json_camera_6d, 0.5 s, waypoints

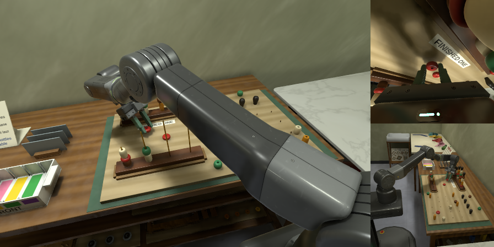R -153 16 794, 50 81 30, 53 -56 64, 31. Base. Camera 533, -9 -78 -61
{"arm": {"position": [-0.153, 0.016, 0.794], "rotation": [-0.690, 0.158, 0.706, 0.526, -0.560, 0.640], "gripper": 0.031}, "base": [0.000, 0.000, 0.000]}

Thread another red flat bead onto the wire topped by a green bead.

{"arm": {"position": [-0.149, -0.004, 0.705], "rotation": [-0.511, 0.022, 0.859, 0.764, -0.447, 0.466], "gripper": 0.028}, "base": [0.000, 0.000, 0.000]}
